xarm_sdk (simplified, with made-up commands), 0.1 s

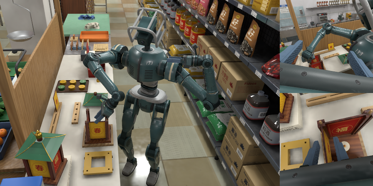R 532 -92 189, 36 -53 -77, -82 -57 0, 34. L 236 234 547, 24 -97 -7, -93 -20 -32, 110. Base. Camera 1482 619 1154, -76 -35 -55, -43 90 4
right.set_servo_cartesian([531.9, -91.8, 189.5, 179.9, -39.8, -55.3])
right.set_gripper_position(264)
left.set_servo_cartesian([236.0, 234.2, 547.4, -102.2, -71.0, -154.6])
left.set_gripper_position(850)
base.move(0.0, 0.0, 0.0)

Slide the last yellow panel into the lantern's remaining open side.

right.set_servo_cartesian([519.9, -127.3, 222.5, 179.9, -39.3, -48.3])
left.set_servo_cartesian([235.6, 233.2, 547.7, -102.4, -70.9, -154.5])
base.move(-0.2, 0.1, 0.0)
